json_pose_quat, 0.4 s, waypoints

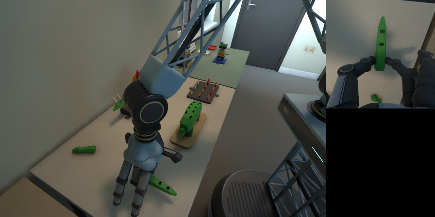R 662 216 65, 1 5 -100, 35 93 5, 22, tips 0 -25 175, 30 105 171, 0 21 177, -30 105 171. Base. Camera 586 510 569, 8 -79 -61, -99 -12 2
{"arm": {"position": [0.662, 0.216, 0.065], "rotation": [0.002, 0.179, 0.984, 0.024], "gripper": 0.022, "thumb": [0.000, -0.025, 0.175], "index": [0.030, 0.105, 0.171], "middle": [0.000, 0.021, 0.177], "ring": [-0.030, 0.105, 0.171]}, "base": [0.000, 0.000, 0.000]}

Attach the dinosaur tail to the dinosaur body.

{"arm": {"position": [0.621, 0.140, 0.095], "rotation": [0.009, 0.470, 0.883, 0.020], "gripper": 0.008, "thumb": [0.000, 0.015, 0.154], "index": [0.030, 0.097, 0.175], "middle": [0.000, -0.035, 0.139], "ring": [-0.030, 0.097, 0.175]}}
